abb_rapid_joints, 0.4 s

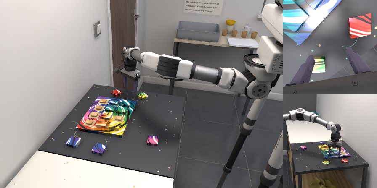R joints -13 101 106 70 74 78 -113, 828 -222 70, 0 -1 -100, 86 -51 0, 70. Torso joints 639. Base. Camera 529 919 749, 17 -83 -52, -98 -22 3
MoveAbsJ [-13.1,100.5,106.3,70.4,73.9,78.4,-113.4], vmax, fine, tool0;
g_MoveTo 69.8;
Set_torso [639.0];
Set_base [0.0,0.0,0.0];

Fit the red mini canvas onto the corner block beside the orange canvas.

MoveAbsJ [-13.1,100.5,106.3,70.5,73.9,78.4,-113.5], vmax, fine, tool0;
Set_base [45.4,-7.4,0.0];
